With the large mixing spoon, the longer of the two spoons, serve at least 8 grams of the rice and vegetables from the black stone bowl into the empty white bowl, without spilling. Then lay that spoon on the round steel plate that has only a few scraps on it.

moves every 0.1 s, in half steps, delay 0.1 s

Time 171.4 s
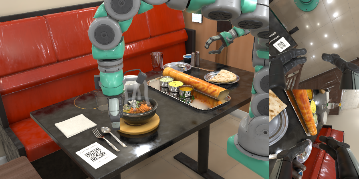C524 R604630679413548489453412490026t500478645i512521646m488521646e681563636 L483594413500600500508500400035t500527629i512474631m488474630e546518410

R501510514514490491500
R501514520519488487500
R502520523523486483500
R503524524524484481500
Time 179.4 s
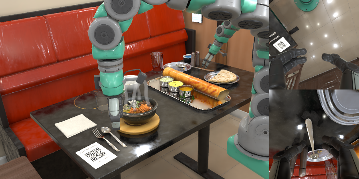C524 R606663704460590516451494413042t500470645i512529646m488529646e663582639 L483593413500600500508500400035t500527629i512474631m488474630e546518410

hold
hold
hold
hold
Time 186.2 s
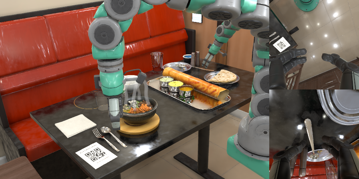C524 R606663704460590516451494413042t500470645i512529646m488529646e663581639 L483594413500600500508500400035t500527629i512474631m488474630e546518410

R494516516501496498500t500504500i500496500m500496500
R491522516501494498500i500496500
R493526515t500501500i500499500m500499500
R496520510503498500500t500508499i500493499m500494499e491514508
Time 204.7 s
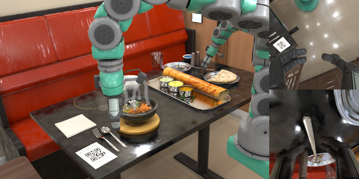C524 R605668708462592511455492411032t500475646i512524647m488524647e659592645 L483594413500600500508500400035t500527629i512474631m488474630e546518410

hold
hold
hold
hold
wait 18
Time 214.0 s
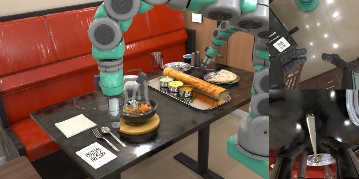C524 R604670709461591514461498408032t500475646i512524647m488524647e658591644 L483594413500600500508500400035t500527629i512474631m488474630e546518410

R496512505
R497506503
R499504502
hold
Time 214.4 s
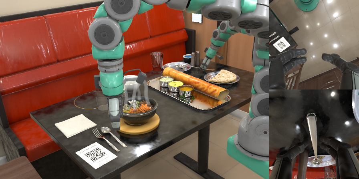C524 R603671710461591514461497408032t500475646i512524646m488524647e658593645 L483594413500600500508500400035t500527629i512474631m488474630e546518410

R499504502503500500500
hold
hold
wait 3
Ri500499501
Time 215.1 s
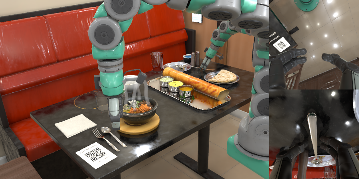C524 R603671710461591515461498408032t500475646i512525646m488524647e658593645 L483594413500600500508500400035t500527629i512474631m488474630e546518410

hold
hold
hold
hold
Ri500498501
hold
hold
Ri500498500
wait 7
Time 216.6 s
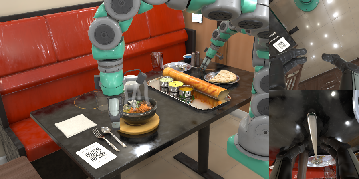C524 R603671710461591515461498408032t500475646i512524647m488524647e658593645 L483594413500600500508500400035t500527629i512474631m488474630e546518410

hold
hold
hold
hold
hold
hold
Ri500499500
hold
hold
hold
hold
Ri500498500
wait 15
Ri500498501
hold
hold
hold
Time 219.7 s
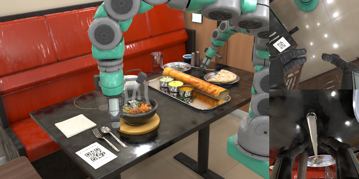C524 R603671710461591515461498408032t500475646i512524647m488524647e658593645 L483594413500600500508500400035t500527629i512474631m488474630e546518410

hold
Ri500499500
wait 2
R497502500t500502500m500499500
R493498502t500505499i500496499m500496499
R490500505t500507498i500494499m500494499
R490500505t500507498m500494499
Ri500496500m500495499
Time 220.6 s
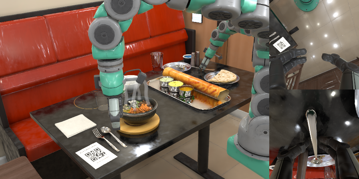C524 R602671711462591515461498408021t500481644i512519646m488519646e656594645 L483593413500600500508500400035t500527629i512474631m488474630e546518410

Rt500497501i500501501m500501500
R499498502
Ri500503501m500503501
Ri500503501
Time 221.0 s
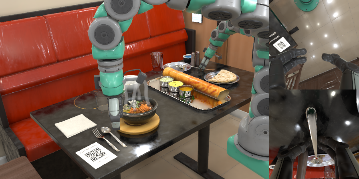C524 R601671711461591515461498408023t500479645i512519646m488519646e656594645 L483593413500600500508500400035t500527629i512474631m488474630e546518410

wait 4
Rm500499500
Rt500504500i500495500m500495500
hold
Ri500494500m500495500
Rt500504501i500494500m500495500
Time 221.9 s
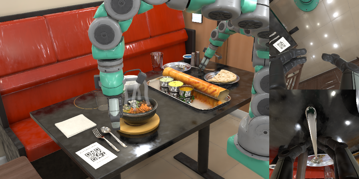C524 R601671711461591515461498408017t500482645i512517647m488516647e656594645 L483594413500600500508500400035t500527629i512474631m488474630e546518410

Rt500504501i500494500m500495500
Rt500504500i500494500m500495500
Rt500506500i500494500m500497500
Rt500503499i500498499m500498499
Rt500506498i500496498m500496498
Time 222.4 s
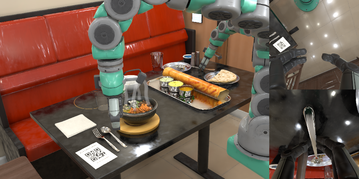C524 R601671711461591515461498408011t500485646i512512648m488512647e656594645 L483594413500600500508500400035t500527629i512474631m488474630e546518410

Rt500506497i500495497m500495498
Rt500507497i500494498m500494498
hold
Rt500505499i500495499m500496499
hold
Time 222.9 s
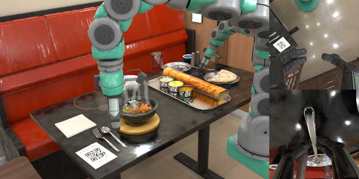C524 R601671711461591515461498408009t500486646i512512647m488512647e656594645 L483593413500600500508500400035t500527629i512474631m488474630e546518410

Rt500505498
Rt500506497i500495498
Rm500495498
Rt500507497
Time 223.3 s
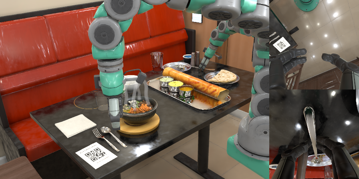C524 R601671711461591515461498408010t500486646i512512647m488512647e656594645 L483594413500600500508500400035t500527629i512474631m488474630e546518410

Ri500494498
hold
hold
hold
Rt500506498i500495498
Rt500505498m500496499
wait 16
R495498503
R489494504
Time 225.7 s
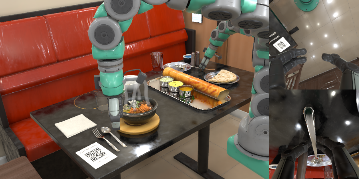C524 R601670711461591515461499408010t500485646i512512647m488512647e656595645 L483594413500600500508500400035t500527629i512474631m488474630e546518410

R485492505500500503500
R483496507500500503500
R481498507500500503500
R477498509502500504500e485516503
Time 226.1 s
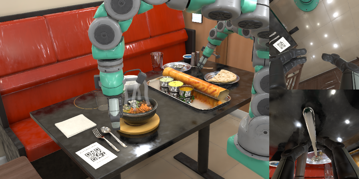C524 R598669712460590515461498408009t500485646i512512647m488511647e654597646 L483594413500600500508500400035t500527629i512474631m488474630e546518410

R478498510e483510501
R482498508503500503500e483508501
R485500505e484508500
R490500505e486508501
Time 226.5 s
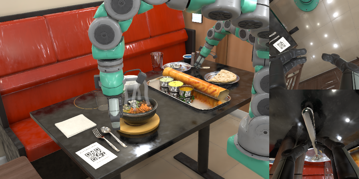C524 R593669714458589516461498408008t500486646i512512647m488510646e651600646 L483593413500600500508500400035t500527629i512474631m488474630e546518410

R493500502m500499500e490506499
Re496502499
hold
hold
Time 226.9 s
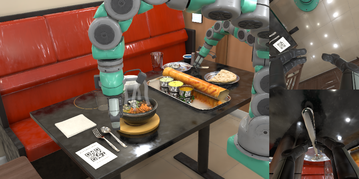C524 R592669715458589517461499408008t500486645i512512647m488510646e649602646 L483594413500600500508500400035t500527629i512474631m488474630e546518410

hold
hold
hold
hold
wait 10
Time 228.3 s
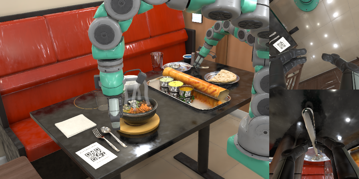C524 R592669715458589517461499408008t500486645i512512647m488510646e649601646 L483594413500600500508500400035t500527629i512474631m488474630e546518410

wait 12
Rt500503499
Rt500501500i500498500m500499500
Rt500499500i500501500m500501500
Rt500499500i500501500m500502500
Rt500498500i500502500m500503500
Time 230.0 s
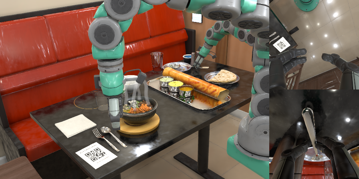C524 R592669715458589517461499408010t500485646i512513647m488510646e649601646 L483594413500600500508500400035t500527629i512474631m488474630e546518410

Rt500497499i500503499m500504500
Rt500494499i500506499m500508500
Rt500495500i500507500m500509501
Rm500507500
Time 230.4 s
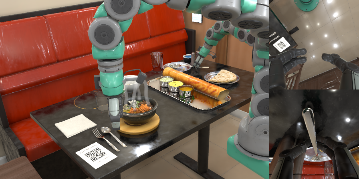C524 R592669715458589517461499408019t500480645i512517646m488515646e649602646 L483594413500600500508500400035t500527629i512474631m488474630e546518410

Ri500503500m500504500
hold
hold
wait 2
R500498500
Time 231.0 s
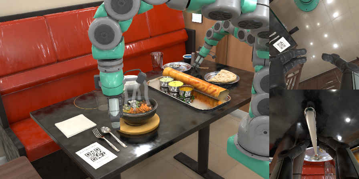C524 R592669715458589517461499408026t500478646i512521647m488521646e649602646 L483594413500600500508500400035t500527629i512474631m488474630e546518410

R503490500
R505478497
R507468495
R509464492
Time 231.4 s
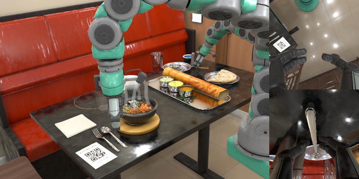C524 R593664714458589517461499408026t500478646i512521647m488521646e650595645 L483593413500600500508500400035t500527629i512474631m488474630e546518410

R514462483
R522456474
R529450464
R534446461e532418469
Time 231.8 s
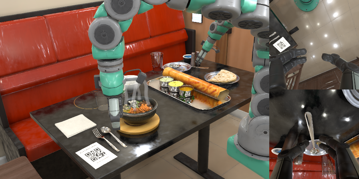C524 R598655709457589518461499408026t500478646i512521647m488521646e653577641 L483594413500600500508500400035t500527629i512474631m488474630e546518410

R538444456
R541442453
R540434450 L500500500
R540436450
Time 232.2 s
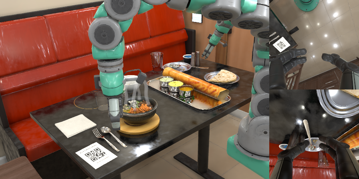C524 R607642699457589518460500408026t500478646i512521647m488521646e659558631 L483594413500600500508500400035t500527629i512474631m488474630e546518410

R539438449 L500500500
R538438451
R536438455 L500500500
R534446458
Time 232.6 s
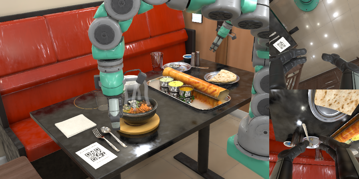C524 R615631689457589518460499408026t500478646i512521647m488521646e661545623 L483594413500600500508500400035t500527629i512474631m488474630e546518410

R526452467
R520470477
R510480488
hold
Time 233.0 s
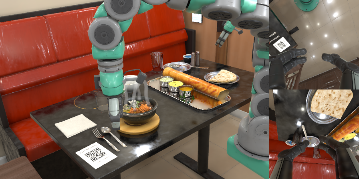C524 R621622683457589517461499408026t500478646i512521647m488521646e664535615 L483594413500600500508500400035t500527629i512474631m488474630e546518410

hold
hold
hold
hold
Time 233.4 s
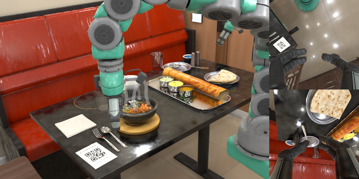C524 R621622682458589517461499408026t500478646i512521647m488521646e665534614 L483594413500600500508500400035t500527629i512474631m488474630e546518410

hold
hold
hold
hold
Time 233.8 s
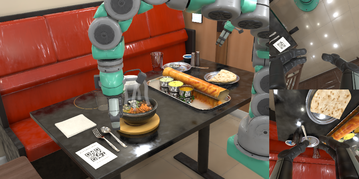C524 R621622682458589517461499408026t500478646i512521647m488521646e665535614 L483594413500600500508500400035t500527629i512474631m488474630e546518410

hold
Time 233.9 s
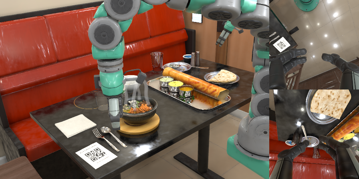C524 R621622682458589517461499408026t500478646i512521647m488521646e665535614 L483594413500600500508500400035t500527629i512474631m488474630e546518410

hold
hold
hold
hold
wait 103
done
